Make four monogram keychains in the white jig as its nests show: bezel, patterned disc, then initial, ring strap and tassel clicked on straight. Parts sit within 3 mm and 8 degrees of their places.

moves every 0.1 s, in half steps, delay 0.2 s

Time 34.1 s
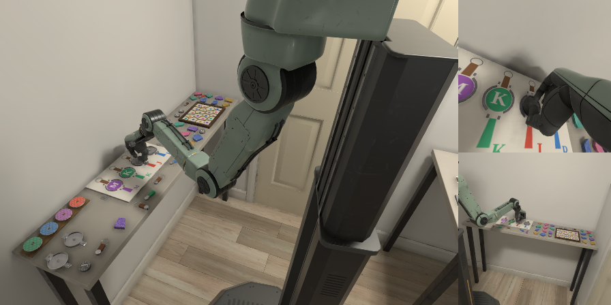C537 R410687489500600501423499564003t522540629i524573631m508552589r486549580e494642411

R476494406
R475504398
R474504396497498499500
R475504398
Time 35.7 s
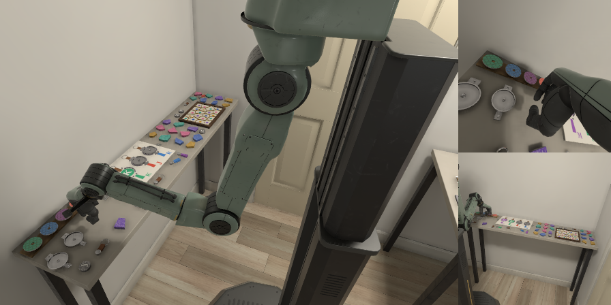C537 R389685404500600501420500561004t522539629i524573631m508552589r486549580e499649382

R491502465
R495500485
R498500496
hold
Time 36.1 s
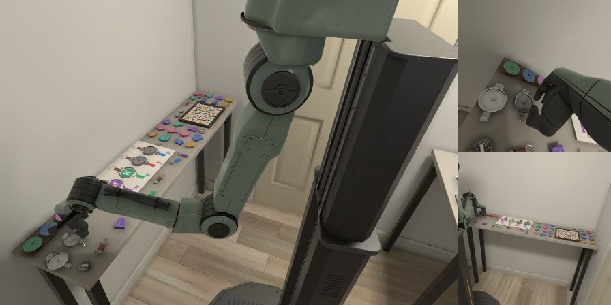C537 R386686393500600500420500560004t522539629i524573631m508552589r486549580e497648379

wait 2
R495506498
R489512496
R482522495
R480530494500498500500
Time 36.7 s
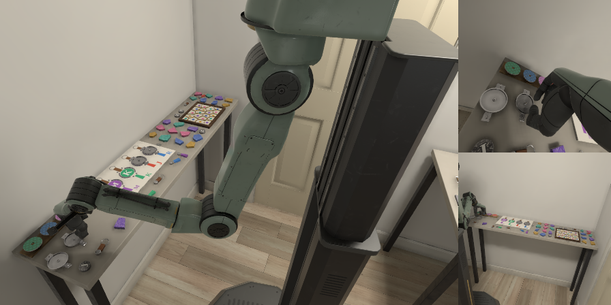C537 R386686393500600500420500560004t522539629i524573631m508552589r486549580e497648379

R487528495
R497520497
R500510500
hold
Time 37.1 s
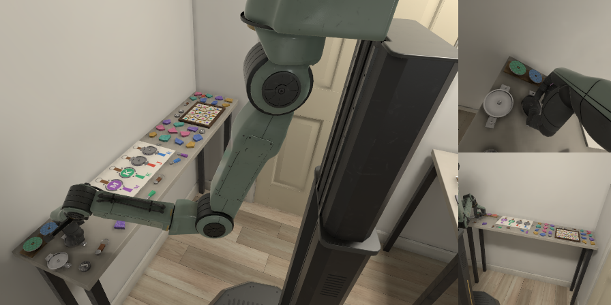C537 R382692391500600500419500559004t522539629i524573631m508552589r486549580e494647379

hold
Rt500502500i500498500
Rt500505500i501495500
Rt500505500
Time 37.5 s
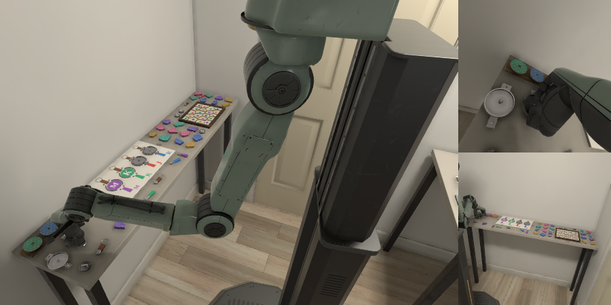C537 R382693391500600500419500559004t522539629i524573631m508552589r486549580e494647379

Rt500504500i501495500
Rt500503500i500495500
Rt500503500i500495500
Rt500504500i500496500
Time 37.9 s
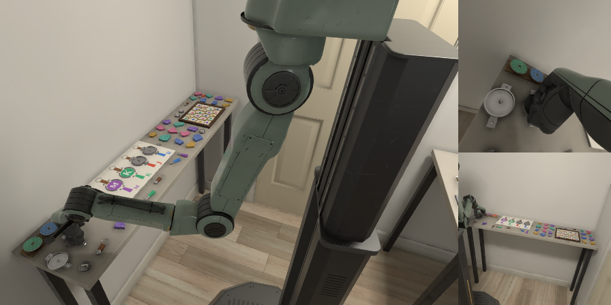C537 R382693391500600500419500559000t522545629i525567631m508552589r486549580e494647379

Rt500504500
Rt500501498i500498498
Rt501503497i501496497m500500497r500500497
Rt501505496i501494496m500500496r500500496
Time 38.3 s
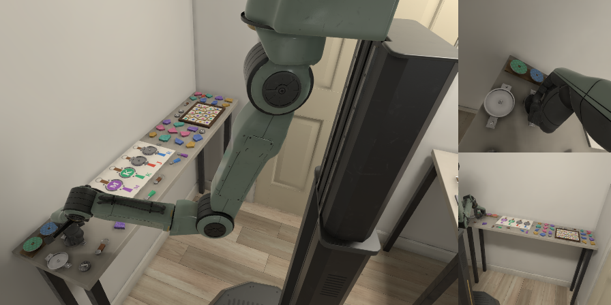C537 R382693391500600500419500559000t522547630i525565632m508552589r486549580e494647379

Rt501505497i501495497
Rt501503498i501497498m500500496r500500497
Rt500502499i500498499m500500496r500500497
Rm500500496r500500497
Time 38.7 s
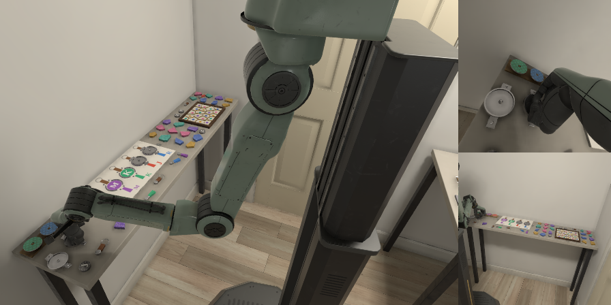C537 R382693391500600500419500559000t522546629i525564631m508552585r486549576e494647379

Rr500501497
hold
R500498500
R500488500
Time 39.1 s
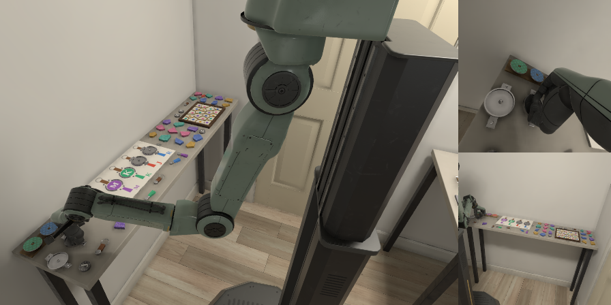C537 R382693391500600500419500559000t522546629i525564631m508552581r486549572e494647379

R501474502
R505456515
R509448535
R516464565502502499500
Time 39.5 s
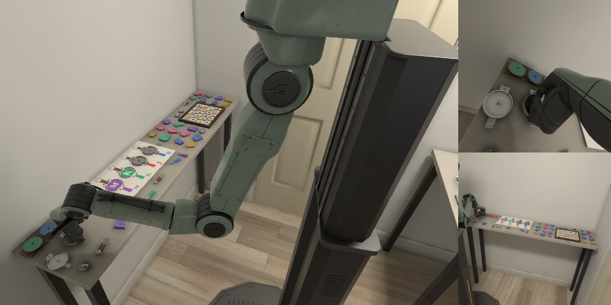C537 R382689392500600500419500559000t522546629i525564631m508552581r486550571e494647379

R524486590503502497500i501497499
R527500602t501503499
R525502602504500498500i501496498m500501499
R525502602t501504498m500501498r500501499
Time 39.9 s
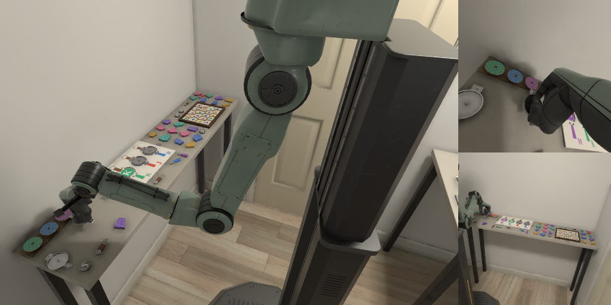C537 R386683408501600501420500560000t522546629i525564631m508552581r486550571e495647382

R526500600504502500500t500505497i500496497m500501497r500501498
R527502602504502500500i501495497m500501497r500501497
R527502602504502498500t501506497
R525502602504502498500m500500498r500501498
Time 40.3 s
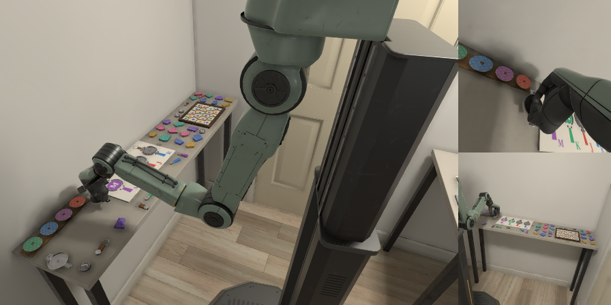C537 R391683427501600503420499560000t522546629i525564631m508553579r486551570e497648387

R525502602505502498500i501494497
R527502602
R526502598504500500500
R523508588504502500500
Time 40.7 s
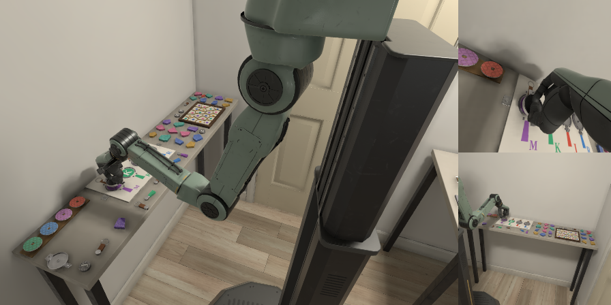C537 R398684453503600505421499561000t522546629i526564631m508554576r486552567e496647394

R519516573504502498500
R510522542
R504524514
R501514502i500495497
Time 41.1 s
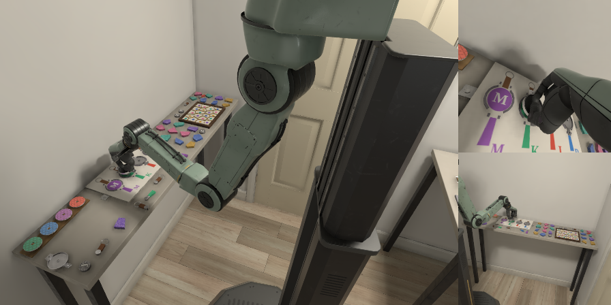C537 R402687471503600507421498561000t523546629i526564631m508554576r486552567e495645401

Rt501503499i500497498
Rm500500502r500499502
Rm500499503r500499503
Rt500503498m500499503r500499503
